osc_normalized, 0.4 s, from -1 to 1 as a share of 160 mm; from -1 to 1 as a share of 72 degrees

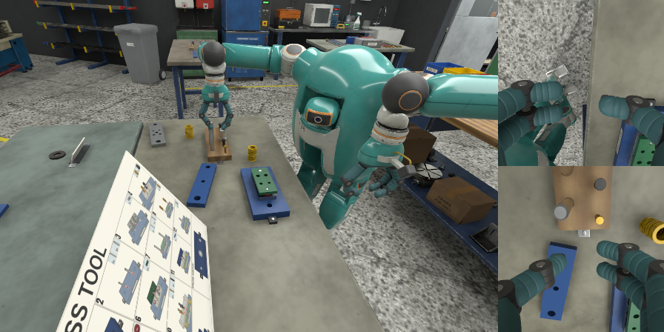R 420 -204 152, 0 1 -100, -90 43 0, 28, tips 0 -23 145, 12 23 146, -12 23 146. L 348 330 176, 0 -1 -100, 89 -45 0, 30, tips 0 24 130, 12 -23 131, -12 -23 131. Base. Camera 834 517 553, -51 -65 -57, -80 60 3

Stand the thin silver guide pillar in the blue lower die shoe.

[0.021, -0.259, -0.008, -0.002, 0.000, 0.000, 0.74, 0.000, 0.051, -0.012, 0.000, -0.036, -0.012, 0.000, -0.035, -0.005, 0.000, 0.000, 0.000, 0.000, 0.000, 0.000, 0.52, 0.000, 0.000, 0.000, 0.000, 0.000, 0.000, 0.000, 0.000, 0.000, 0.000, 0.000, 0.000]
